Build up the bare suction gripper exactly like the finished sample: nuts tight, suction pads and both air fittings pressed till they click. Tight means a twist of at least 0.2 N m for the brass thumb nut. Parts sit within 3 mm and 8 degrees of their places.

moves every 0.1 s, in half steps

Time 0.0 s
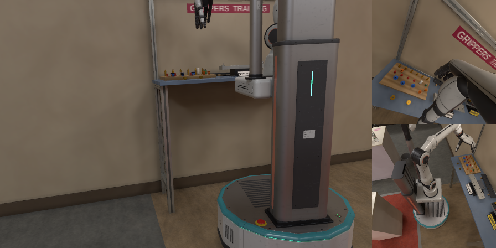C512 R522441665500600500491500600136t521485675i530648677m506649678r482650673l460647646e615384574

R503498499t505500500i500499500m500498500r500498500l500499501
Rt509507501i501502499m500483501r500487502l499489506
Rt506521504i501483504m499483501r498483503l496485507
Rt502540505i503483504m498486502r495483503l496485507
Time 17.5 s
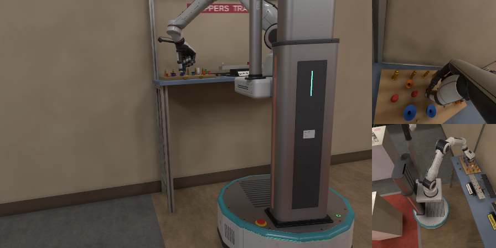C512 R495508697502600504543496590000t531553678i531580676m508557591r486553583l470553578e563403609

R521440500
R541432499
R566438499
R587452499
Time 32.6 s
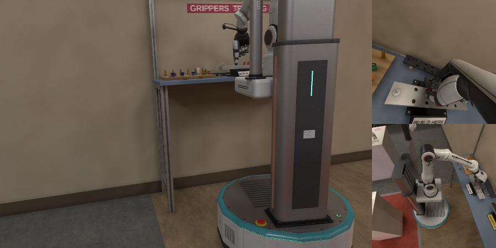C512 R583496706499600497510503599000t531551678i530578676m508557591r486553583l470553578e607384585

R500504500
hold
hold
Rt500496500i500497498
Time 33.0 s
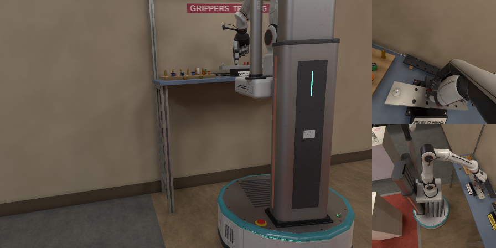C512 R583497706499600497509503599000t531551678i530578676m508557591r486553583l470553578e607384586

Rt506487499i499507500
Rt510489497
Rt510489497i498508500
Rt499497500i500508501
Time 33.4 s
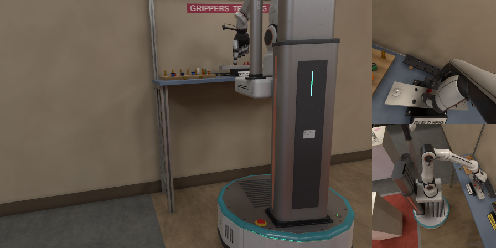C512 R583497706499600497510503600012t540538675i528585676m508557591r486553583l470553578e607384586

Rt493502502i501504502
Rt491505502
Rt495505501i501499501
hold
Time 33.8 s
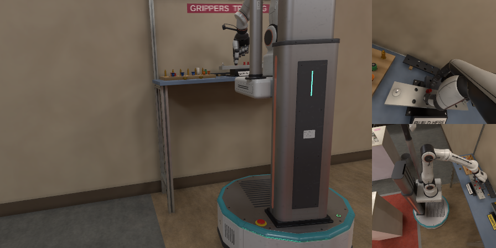C512 R583497706499600497510503599009t531542678i530588678m508557591r486553583l470553578e607384586

Rt499502500i500499500
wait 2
R501480498
R495462497500502500500
R466452496500508500500
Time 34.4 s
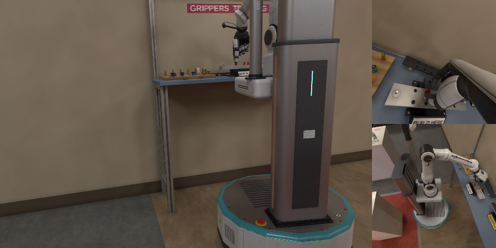C512 R583493706499600497510503599008t531543678i530588678m508557591r486553583l470553578e608384584

R432460491500516500500
R408476490501522498500
R396496487501526498500
R392508486501526498500
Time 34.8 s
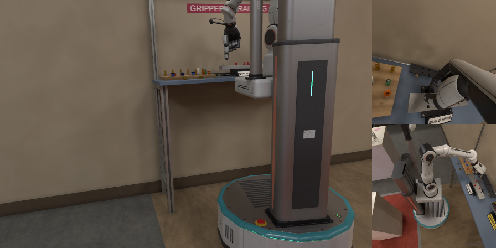C512 R565488704499600499526502597008t531543678i530588678m508557591r486553583l470553578e605384586

R392510486501526498500
R394510487501526498500
R391510487501526498500
R391510487500524500500
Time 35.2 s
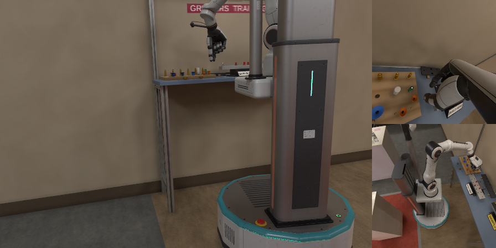C512 R541490701501600501545499589008t531543678i530588678m508557591r486553583l470553578e593387596

R391510487500524500500
R394510487500524500500
R394510487500526500500
R394510487500526500500
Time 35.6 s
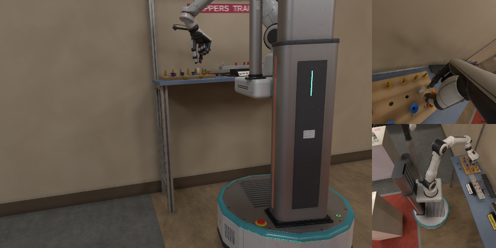C512 R517492698502600502562498579008t531543678i530588678m508557591r486553583l470553578e576394605

R391510487500526500500
R395510489501524498500
R399512489501524498500
R408522490500522500500
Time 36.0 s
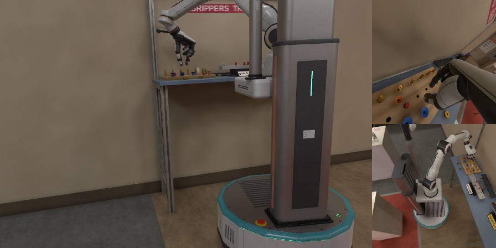C512 R494494695504600503576495565008t531543678i530588678m508557591r486553583l470553578e555410613

R417532490499518502500
R440540493499512502500
R472540497499506502500
R495526502
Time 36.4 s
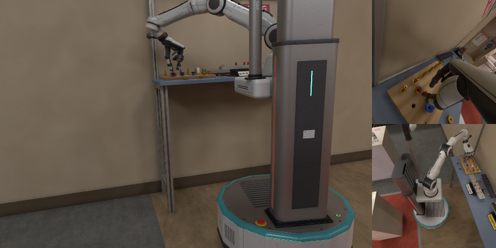C512 R481502693505600502583495556008t531543678i530588678m508557591r486553583l470553578e543427616

R502508501
hold
hold
hold
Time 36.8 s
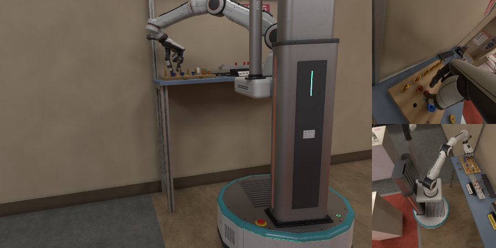C512 R481503693504600502582496557008t531543678i530588678m508557591r486553583l470553578e543427617

hold
hold
hold
R504496497
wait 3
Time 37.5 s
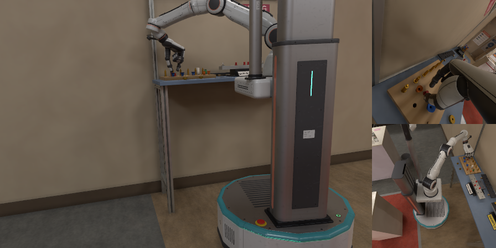C512 R481503693504600502582496557008t531543678i530588678m508557591r486553583l470553578e543426617

R502510496
R502522496502500501500
R502526496
R501520498
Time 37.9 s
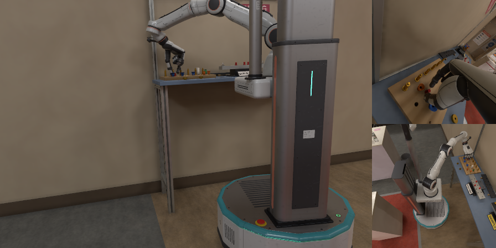C512 R481507693503600503582496556008t531543678i530588678m508557591r486553583l470553578e543427617

R503512499
R503504499
hold
hold
Rt499511500i500488497
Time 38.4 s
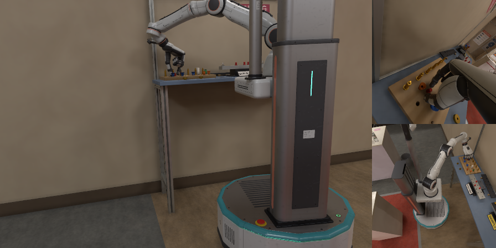C512 R481509693503600503582496557008t531543678i530588678m508557591r486553583l470553578e543427617

hold
Ri500488497
Rt500507499i499489497
Rt500511497i499488496
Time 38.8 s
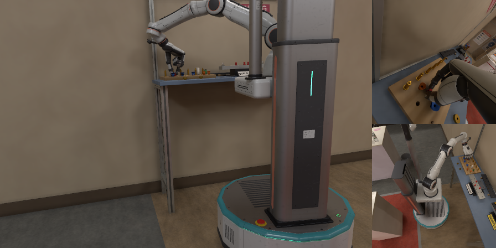C512 R481509693503600503582496557000t530550679i530579676m508557591r486553583l470553578e543427617

Rt501515495i499487495
Rt501516495i499485493
Rt502518494
Rt503521493
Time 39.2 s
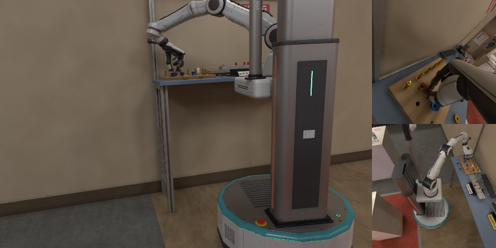C512 R481509693503600503582496557000t530550678i530577676m508557591r486553583l470553578e543427617

hold
hold
R503480499
R505462498
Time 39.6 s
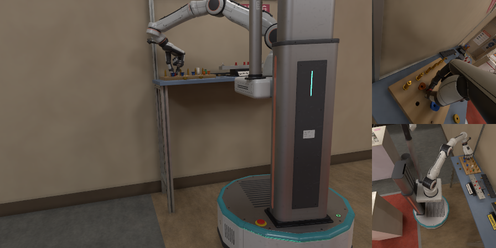C512 R481508693504600503582496557000t530551678i530578676m508557591r486553583l470553578e543427617

R529448497
R556444498
R581448498
R593462495
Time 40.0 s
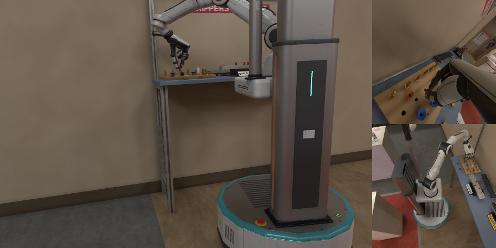C512 R491497693503600503582496557000t530551678i530578676m508557591r486553583l470553578e551415614

R600472495
R599476496
R604478496
R604478496
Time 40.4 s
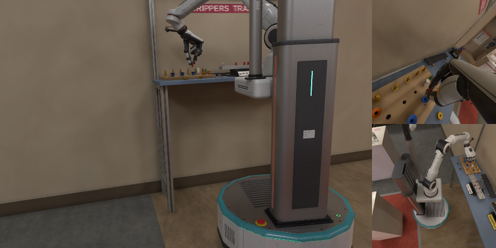C512 R512492693502600503582496557000t530551678i530578676m508557591r486553583l470553578e567400609

R601478497
R601478497
R601480497
R601480497
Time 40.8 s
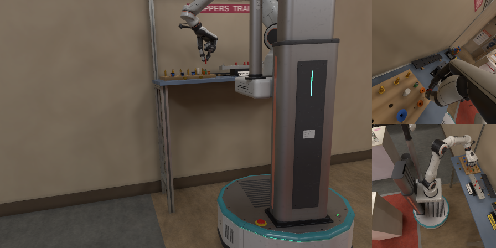C512 R534488693502600503582497557000t530551678i530578676m508557591r486553583l470553578e581391603

R604478496
R601478497
R601482497
R601490497
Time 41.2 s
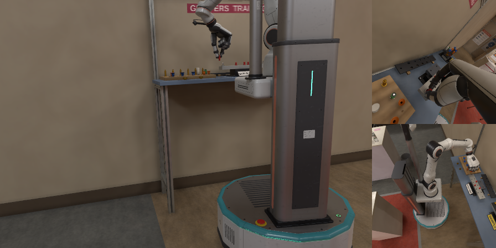C512 R556484693502600503582497557000t530551678i530578676m508557591r486553583l470553578e594386595

R594502498
R582516499
R553528499
R523530499
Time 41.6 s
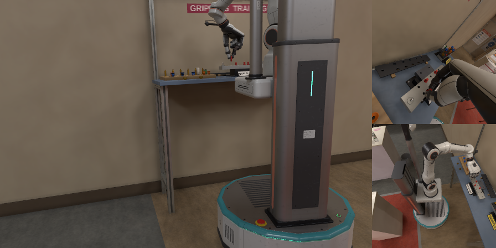C512 R573488693502600502582497557000t530551678i530578676m508557591r486553583l470553578e601384589

R505520498
hold
hold
hold
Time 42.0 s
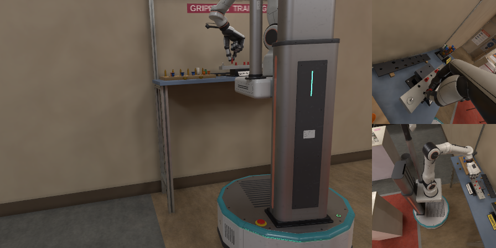C512 R573490693504600503582496557000t530551678i530578676m508557591r486553583l470553578e600385590

R502500501
R503506504496502503500
R503508506494500503500
R503508506494500503500
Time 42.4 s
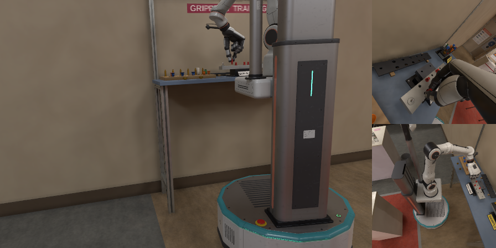C512 R573492694502600500582498557000t530551678i530578676m508557591r486553583l470553578e600385592

R504510502495500504500
R503510499
R501510498500500500500
R501510498
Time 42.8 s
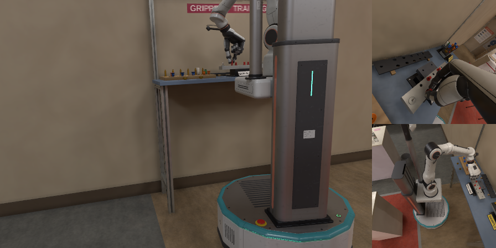C512 R573494694501600498583500556000t530551678i530578676m508557591r486553583l470553578e599385593

R503510499
R503510499
R503510499
hold
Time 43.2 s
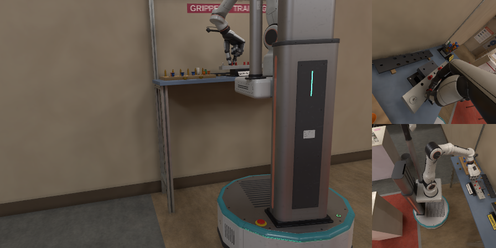C512 R574497694501600498583500556000t530551678i530578676m508557591r486553583l470553578e598385594

hold
hold
Rt504487500i500507500
Rt508487499i499507500
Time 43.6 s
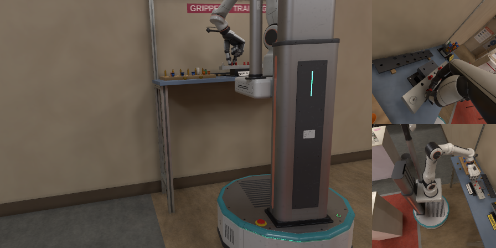C512 R574497694501600498583500556000t533548677i530580675m508557591r486553583l470553578e598385594

Rt510487498i498508500
Rt503492499i499508500
Rt495501500i501505501
Rt492505501i501502502
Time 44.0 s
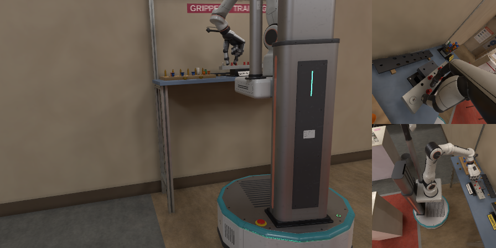C512 R574497694501600498583500556014t535538677i529590676m508557591r486553583l470553578e598385594

Rt494506501i501498501
Rt497504500i500498501
hold
hold
R501482498
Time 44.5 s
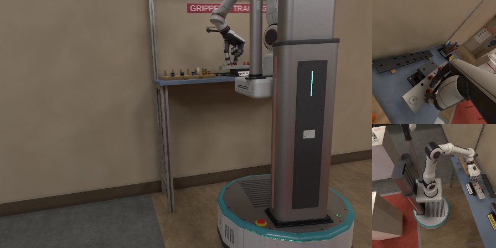C512 R574497694501600498583500556007t531544677i530588678m508557591r486553583l470553578e598385594

R497466501500498500500
R482454513500490500500
R462454525500482500500
R442468537503474499500
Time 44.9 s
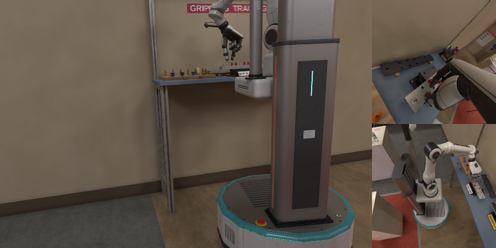C512 R569488697501600498578500562007t531544677i530588678m508557591r486553583l470553578e599385593

R431488545503468499500
R427500547502466501500
R428504546504466502500
R428504546505466503500
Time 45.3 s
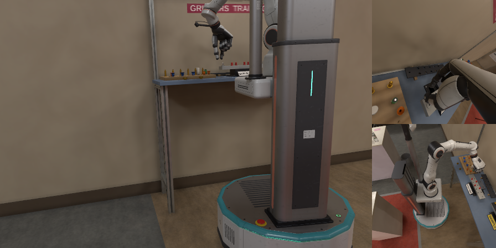C512 R554487706503600500561499579007t531544677i530588678m508557591r486553583l470553578e593387599

R427504547505466503500
R427506547505466503500
R428510546505466503500
R433522541505470503500
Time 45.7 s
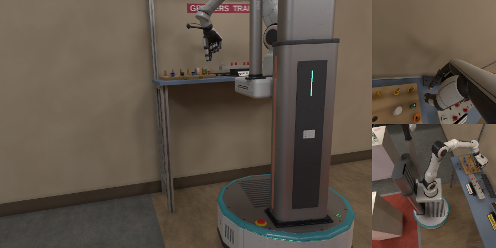C512 R537489717503600502540497592007t531544677i530588678m508557591r486553583l470553578e587390606

R445532536504474502500
R468536522504484502500
R489532508503492504500
R500520500503498504500
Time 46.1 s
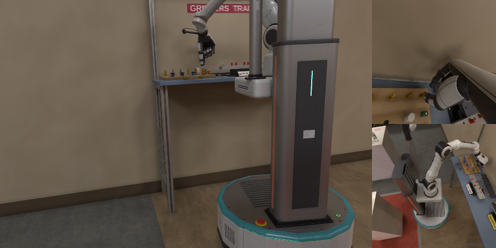C512 R529496722503600503527496596007t531544677i530588678m508557591r486553583l470553578e583394611

hold
hold
hold
R502508496
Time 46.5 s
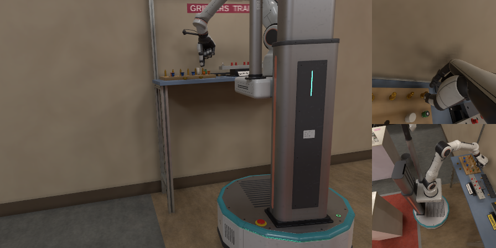C512 R529497722502600504527496596007t531544677i530588678m508557591r486553583l470553578e583394611

R500520496
R500530496
R502532496
R504528497
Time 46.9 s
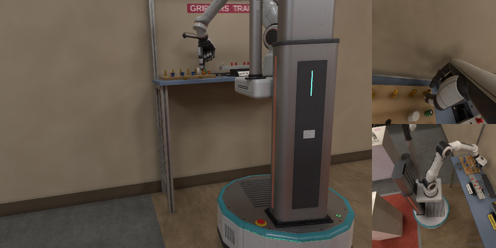C512 R529503722502600504527496596007t531544677i530588678m508557591r486553583l470553578e582395613

R503520499
R501510498
hold
hold
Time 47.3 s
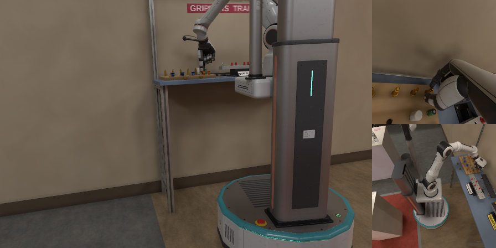C512 R528506722502600504527496596007t531544677i530588678m508557591r486553583l470553578e581396613

hold
Rt499511500i500488497
hold
Ri500488497
Rt500506500i500489497
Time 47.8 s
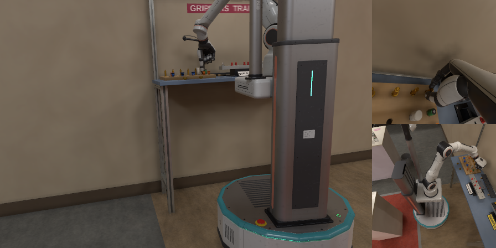C512 R528506722502600504527496596000t530550678i530580676m508557591r486553583l470553578e581396613

R503500499t500510499i500488496
Rt499515497i500486495
Rt499520494i499485493
Rt501521493
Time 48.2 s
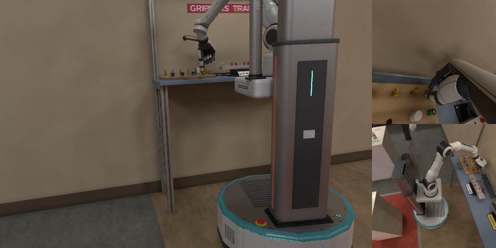C512 R528506722501600504527496596000t530550679i532578676m508557591r486553583l470553578e581396614

Rt503520493i497485493
hold
hold
R504480497
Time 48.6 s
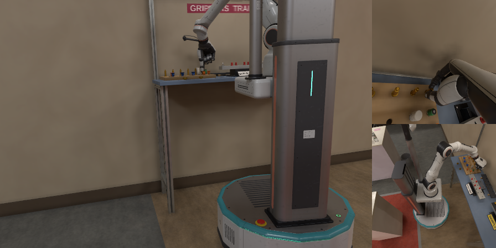C512 R528506722501600504527496596000t530552678i530579676m508557591r486553583l470553578e581396614

R508460498
R533442493502500501500
R564440486
R587450481
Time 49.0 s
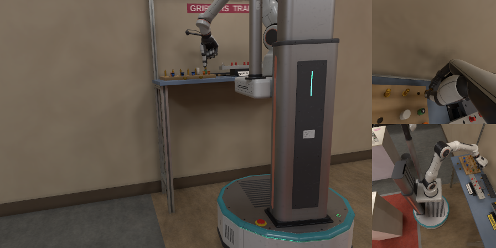C512 R535496720501600505527495596000t531552678i530579676m508557591r486553583l470553578e587391608

R600462478
R605474477
R607476478
R605478477
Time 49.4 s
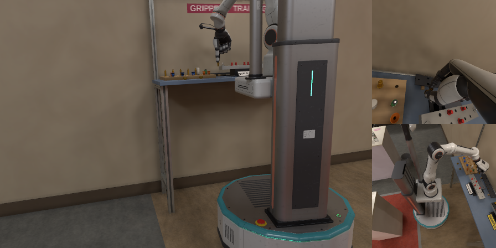C512 R558490716501600505527495596000t531552678i530579676m508557591r486553583l470553578e599386597

R607476478500500500500
R605476477
R605478477
R607478478
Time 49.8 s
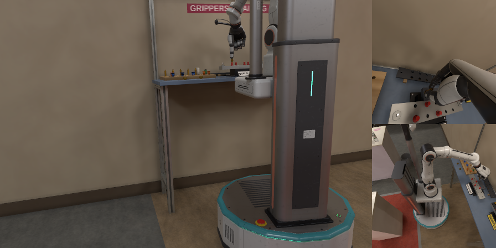C512 R581485712500600505527495596000t531552678i530579676m508557591r486553583l470553578e607384584

R606478479
R607480478
R607486478
R602498479
